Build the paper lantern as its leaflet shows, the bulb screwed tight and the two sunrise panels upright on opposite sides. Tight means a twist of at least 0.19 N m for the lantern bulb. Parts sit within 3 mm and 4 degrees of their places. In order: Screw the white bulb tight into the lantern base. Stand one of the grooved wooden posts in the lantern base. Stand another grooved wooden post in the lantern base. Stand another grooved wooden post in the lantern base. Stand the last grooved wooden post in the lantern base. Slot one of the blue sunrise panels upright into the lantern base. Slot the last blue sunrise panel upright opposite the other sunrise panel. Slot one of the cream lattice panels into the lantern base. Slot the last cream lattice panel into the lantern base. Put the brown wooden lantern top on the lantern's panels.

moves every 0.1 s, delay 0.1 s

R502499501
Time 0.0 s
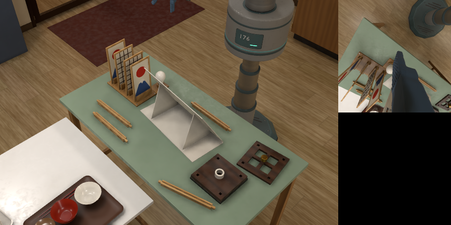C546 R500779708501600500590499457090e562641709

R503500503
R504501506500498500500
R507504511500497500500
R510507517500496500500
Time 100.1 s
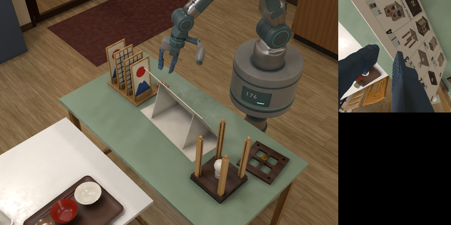C546 R494786596479597492595519474028e582668626

R464508548488518499500
R465509548488518499500
R466509547488518499500
R468508545488517499500
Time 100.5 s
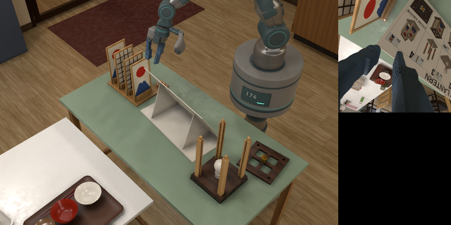C546 R478790616477595480584509446028e570673635

R473507539490514500500
R480507531492511501500
R489508519495507501500
R495508510497504501500
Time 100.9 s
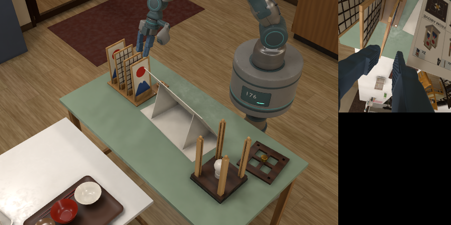C546 R466794633473592471570498429028e561678644

R498504504
hold
R502499500
R502499500
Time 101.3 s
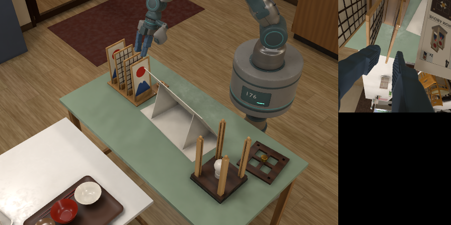C546 R464797636471591469568496427028e558680646

hold
hold
R502499500
R503498499
hold
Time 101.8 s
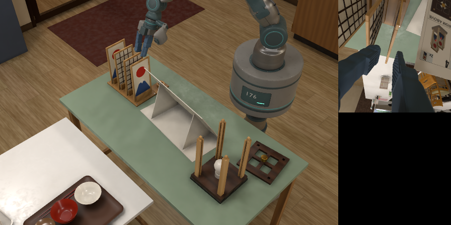C546 R464797636471591469568496427028e558680646

hold
hold
R500504500
R499509498
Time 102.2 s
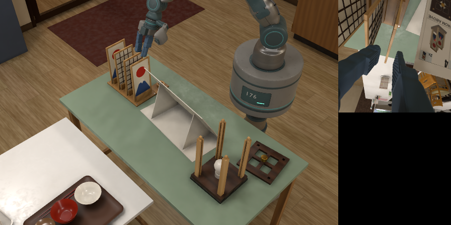C546 R464797636471591469568496427028e559680646

R499515498
R499518499500500501496
R500518501
R499514502500500500488
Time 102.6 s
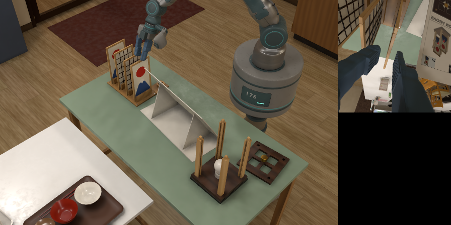C546 R464803635471591469568497427028e555683646

R498509504
R497505505
R499501504
hold
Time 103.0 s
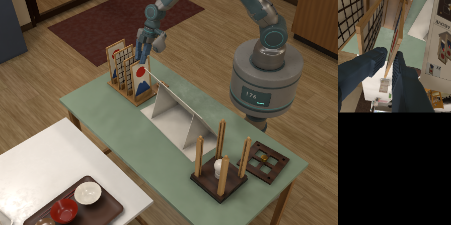C546 R462808636472591469568496427016e552686647

hold
R501499500500500501484
hold
R502499501500500500500
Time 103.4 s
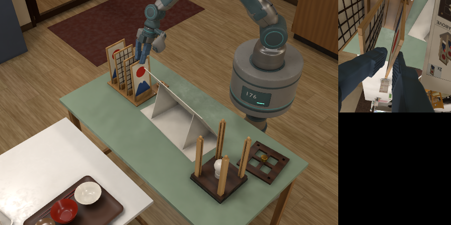C546 R462808636471591469568497427006e551686647

hold
R501498501
hold
hold
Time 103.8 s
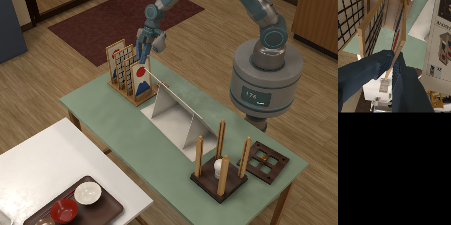C546 R462808636472591469568496427004e551686647

R501492500
R501484501
R502473501
R501465499
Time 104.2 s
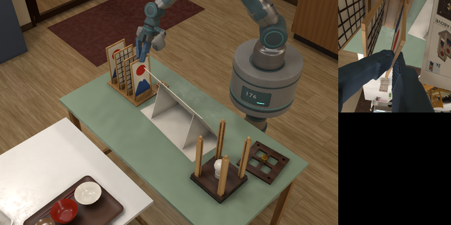C546 R462804636472591469568496427004e553685647

R496459491502499502500
R491456481503497504500
R487458468504496506500
R485461459504496508500
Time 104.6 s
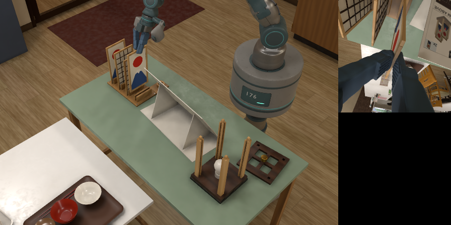C546 R459787631469590471570501428004e560679644

R488464453503496508500
R494465451501496507500
R502466450500497506500
R510467450500498504500
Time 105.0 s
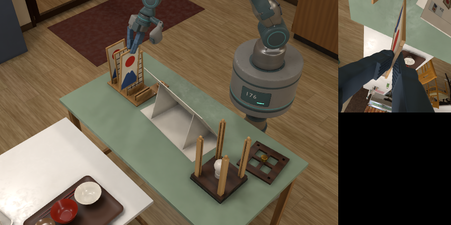C546 R454773610461588473573512433004e565675635

R520470450499499502500
R527472452498500500500
R532474454498501499500
R534475455498501498500
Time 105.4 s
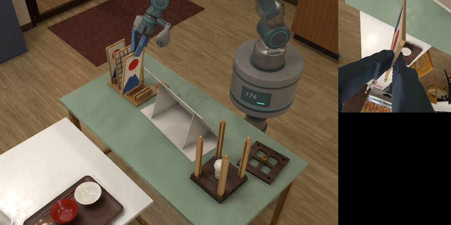C546 R462761589459587473573513433004e575671629

R536476455497501497500
R537476456497500497500
R537475457498500497500
R538476458498501497500
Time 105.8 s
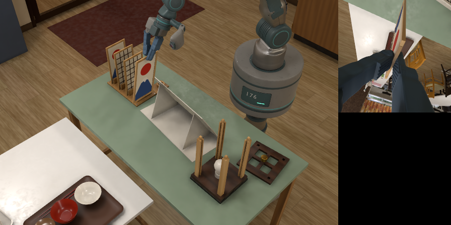C546 R479749567462588471572508431004e587667625

R540477458498501498500
R542478459498500498500
R544480461498500498500
R545482462498501498500
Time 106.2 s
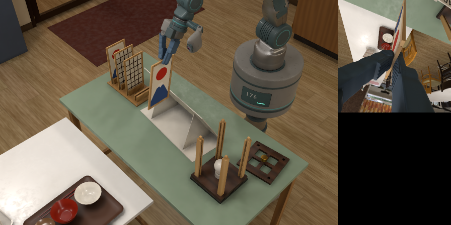C546 R493741551463588470571505430004e594665623

R547485464
R549487464499500498500
R551489465499500497500
R551490466499500496500
